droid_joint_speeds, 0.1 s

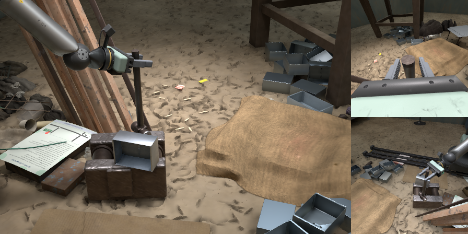R joints 0 63 -38 97 11 -38 -151, 679 -383 395, 72 -62 -31, -65 -76 0, 46. Torso joints 26. Base. Camera -538 -801 951, 83 22 -51, 24 -97 -2

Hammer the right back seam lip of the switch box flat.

[0.01, 0.00, 0.00, 0.00, 0.00, 0.00, 0.00, 0.94, 0.000, 0.000, 0.000, 0.00]
